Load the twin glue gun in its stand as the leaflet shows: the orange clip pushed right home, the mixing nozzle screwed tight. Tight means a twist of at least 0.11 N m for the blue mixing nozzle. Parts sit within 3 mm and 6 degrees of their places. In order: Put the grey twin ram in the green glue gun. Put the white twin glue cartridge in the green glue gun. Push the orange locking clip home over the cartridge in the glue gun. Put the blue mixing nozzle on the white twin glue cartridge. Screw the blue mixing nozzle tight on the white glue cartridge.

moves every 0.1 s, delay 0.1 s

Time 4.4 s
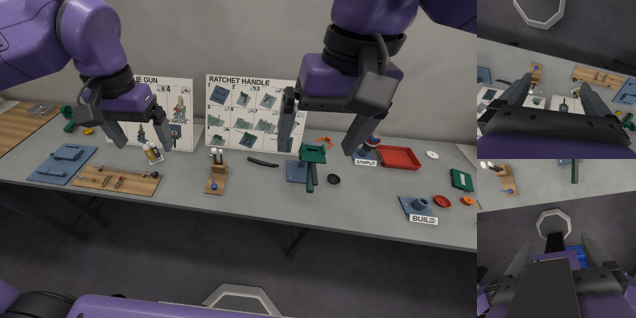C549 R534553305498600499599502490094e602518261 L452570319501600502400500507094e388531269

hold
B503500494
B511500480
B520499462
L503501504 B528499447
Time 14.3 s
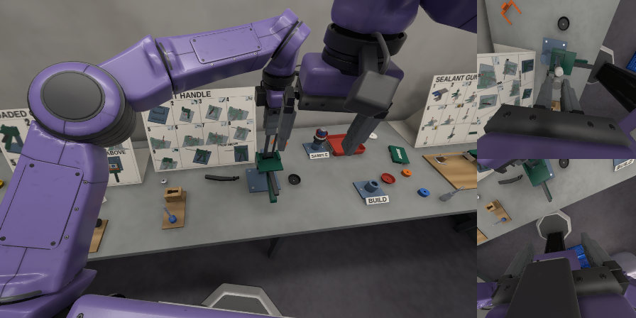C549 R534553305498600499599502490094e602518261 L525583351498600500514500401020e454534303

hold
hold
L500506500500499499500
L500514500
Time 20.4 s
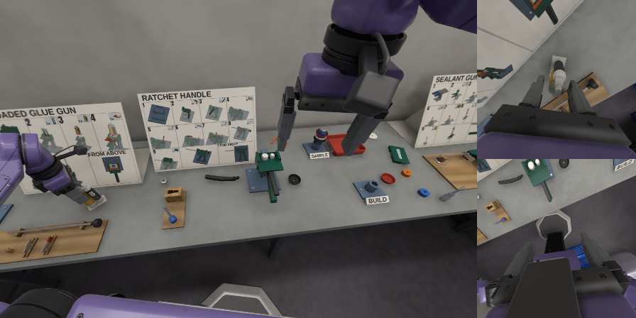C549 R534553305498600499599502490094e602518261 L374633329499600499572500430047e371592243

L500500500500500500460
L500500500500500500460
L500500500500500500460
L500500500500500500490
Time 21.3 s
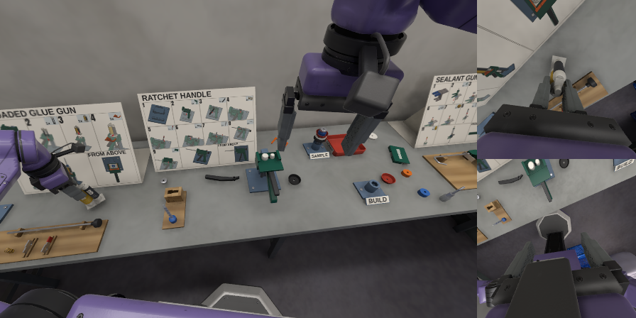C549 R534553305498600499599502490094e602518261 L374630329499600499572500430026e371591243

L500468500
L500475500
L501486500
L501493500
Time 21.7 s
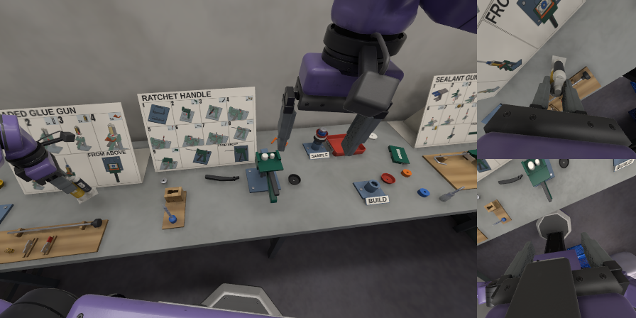C549 R534553305498600499599502490094e602518261 L374619329499600499572500430026e370587245

hold
L500499500
hold
L503499500
L516496502500502500500
L533492505500504500500
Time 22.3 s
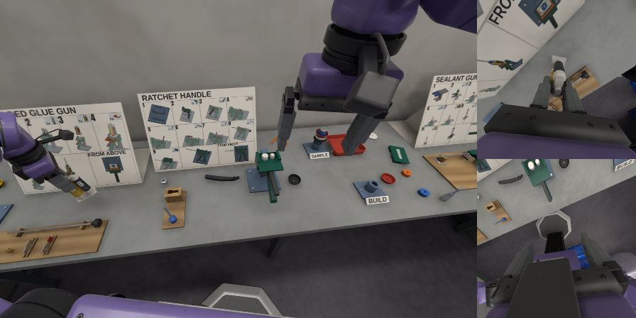C549 R534553305498600499599502490094e602518261 L374618329499600499572500430026e370586245

L552486508500506500500
L565482509500508500500
L570480509500509500500
L572480510500509499500
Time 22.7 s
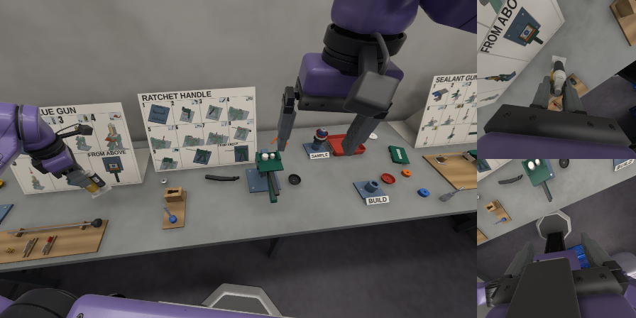C549 R534553305498600499599502490094e602518261 L390614331498600499567501426026e370581250

L572481510500509499500
L573482510501509498500
L574482510501509498500
L575482511501509498500
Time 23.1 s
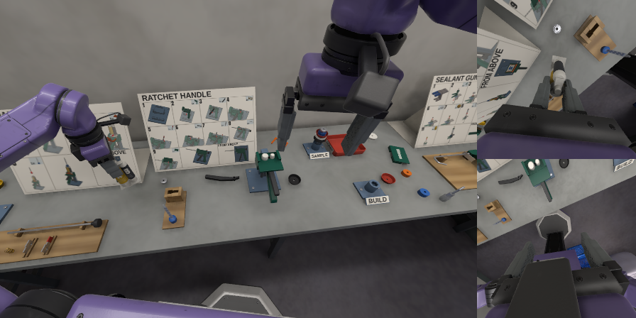C549 R534553305498600499599502490094e602518261 L416607335497600499558501418026e372562262

L575481512500509499500
L575480512500509499500
L574480512500509499500
L573480512501509498500
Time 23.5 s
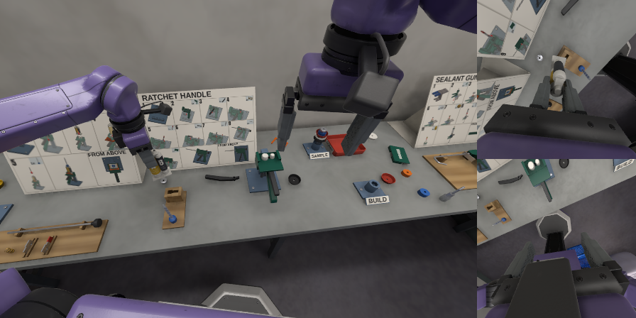C549 R534553305498600499599502490094e602518261 L443601339497600499548501412026e384545277

L572481511501509498500
L573481511501509498500
L574481512500509499500
L575480512500510499500
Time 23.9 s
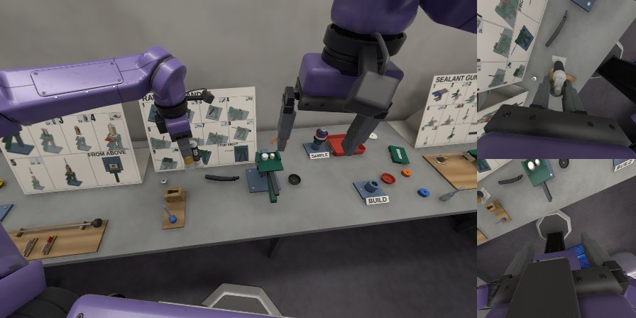C549 R534553305498600499599502490094e602518261 L470594343498600500538500408026e401536291

L576480512501510499500
L576481511501509499500
L575481511501509499500
L573483511501509499500
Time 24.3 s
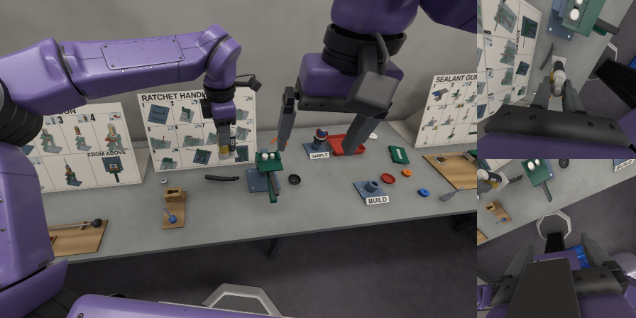C549 R534553305498600499599502490094e602518261 L497587347497600500527500404026e425531300

L567491511501509499500
L557501510501507499500
L536513507501505499500
L517520504
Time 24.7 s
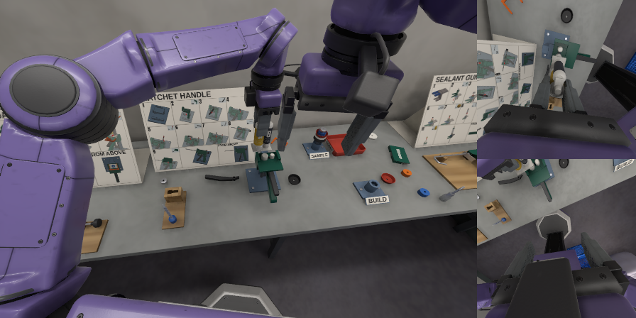C549 R534553305498600499599502490094e602518261 L521583351497600500517500401026e450533303

L504520502
L500514500500500499500
L500508500
L500505500
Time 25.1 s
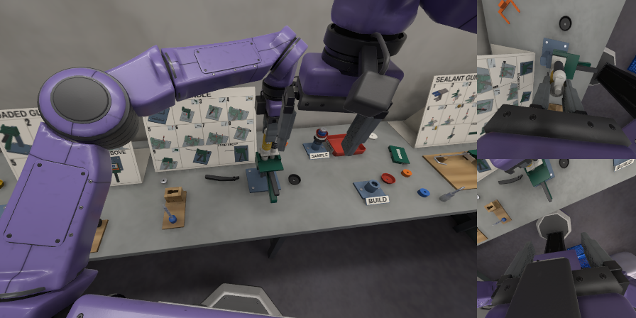C549 R534553305498600499599502490094e602518261 L526590352498600500515501401026e453537305

hold
L499501500
hold
hold
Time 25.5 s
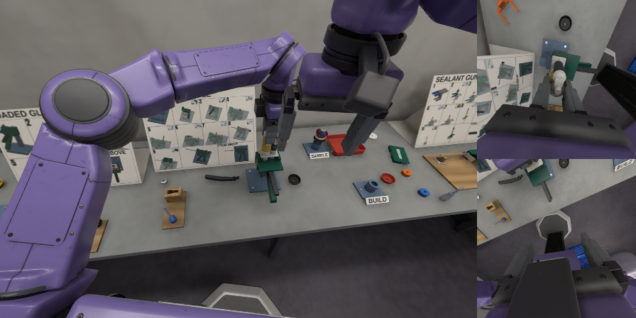C549 R534553305498600499599502490094e602518261 L526591352498600500514501401026e453537305

hold
L500503499
L499507498500499499500
L499509498
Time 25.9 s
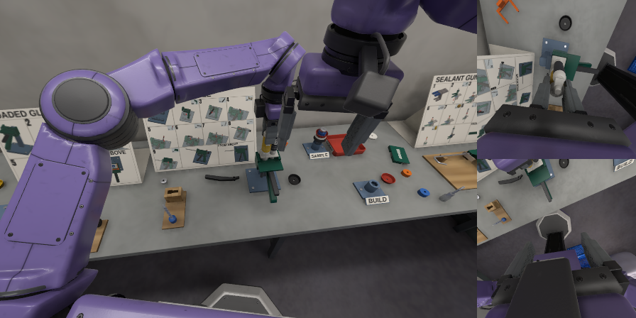C549 R534553305498600499599502490094e602518261 L526592352498600500515501401026e453537305

L499509499
L500509500
L500509500
hold
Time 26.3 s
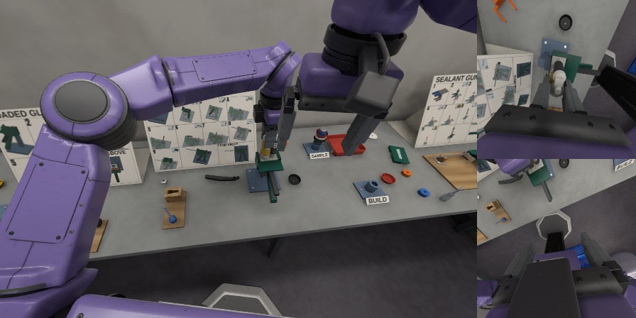C549 R534553305498600499599502490094e602518261 L526595352499600500515500401026e451539306

hold
hold
hold
L499502499499500501519
L499501499
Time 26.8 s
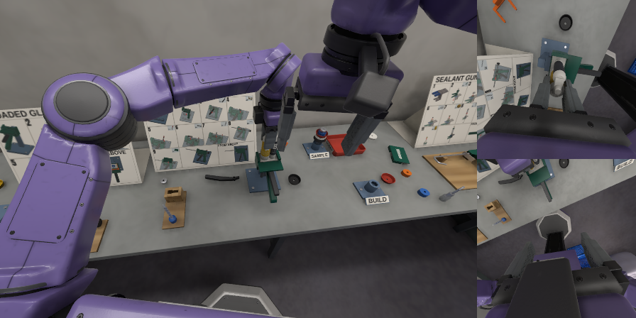C549 R534553305498600499599502490094e602518261 L526596352499600500515501401026e451539307

hold
hold
L500494500
L500485499
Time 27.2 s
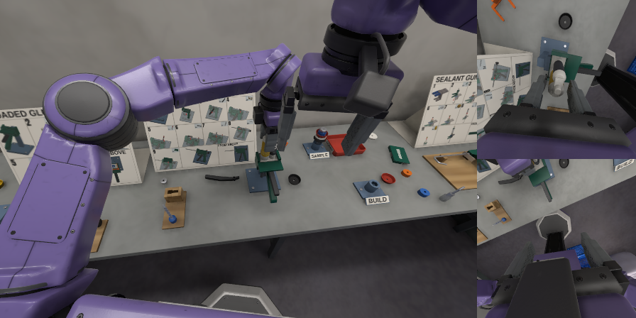C549 R534553305498600499599502490094e602518261 L525596351498600500515500401045e451539307

L500471500
L500459500
L500455501
L500461500
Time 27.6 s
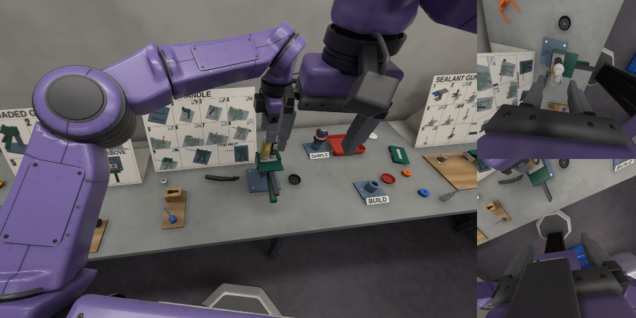C549 R534553305498600499599502490094e602518261 L525583352499600500515500401045e454534303

L501474499
hold
L500496500
hold
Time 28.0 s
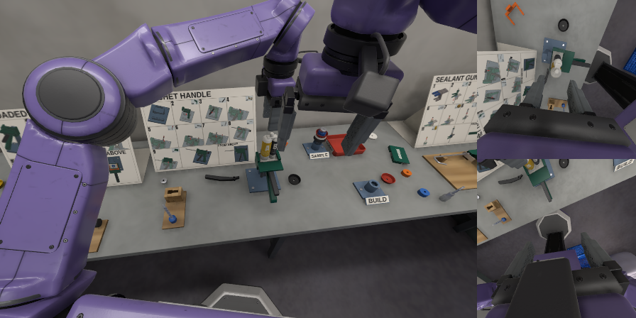C549 R534553305498600499599502490094e602518261 L525576351499600500515500401045e456532302

hold
hold
B500500503
B500500514
B500500529
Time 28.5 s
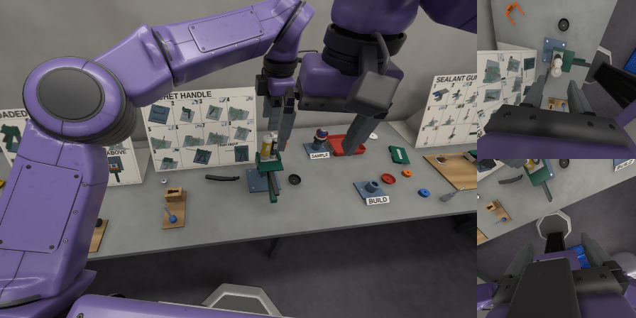C549 R534553305498600499599502490094e601518261 L525576351498600500515500401045e455532302

L498500501 B500500543
R497500501 L497500501 B500500555
B500500565
L498500500 B500500572
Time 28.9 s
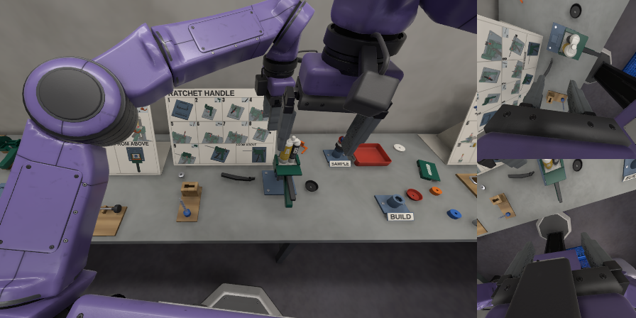C549 R534553305498600499599502490094e603518259 L525576351498600500515500401045e458532303

B500500575
B499500574
B499500570
B500500564
